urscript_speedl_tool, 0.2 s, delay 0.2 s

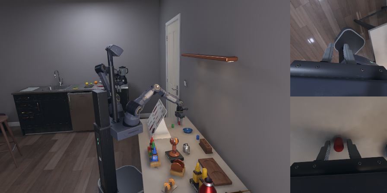R 342 784 1771, 0 100 0, 44 0 -90, 42. L -332 480 2081, 1 100 0, 91 -1 -41, 25. Base. Camera 808, -1 26 97, 100 4 0

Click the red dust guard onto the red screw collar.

speedl(in_tool([0.000, 0.001, 0.002, 0.00, 0.00, -0.02]), a=5) # right
rq_move(255) # right
speedl(in_tool([0.000, 0.000, 0.000, 0.00, 0.00, 0.00]), a=5) # left
rq_move(197) # left
set_base([0.000, 0.000, 0.00])
